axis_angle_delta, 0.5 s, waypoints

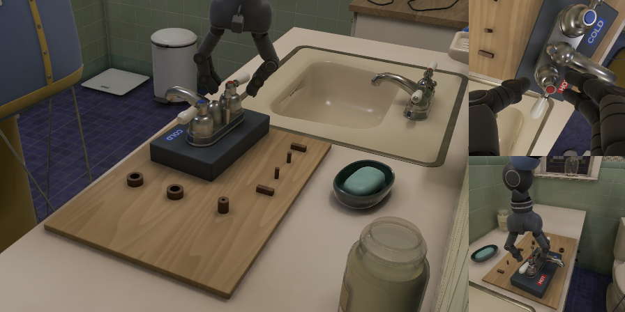R 579 141 130, -8 0 -100, -93 -37 7, 49, tips 0 -36 176, 15 36 178, -15 36 178. Camera 1051 -683 543, -42 74 -52, 86 51 3

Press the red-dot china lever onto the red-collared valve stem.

position: 0.0 0.0 5.8; rotation: -0.35 -0.23 0.91 0.6; gripper: 4.9; thumb: 0.0 -0.1 0.0; index: 0.0 0.0 0.0; middle: 0.0 0.1 0.0
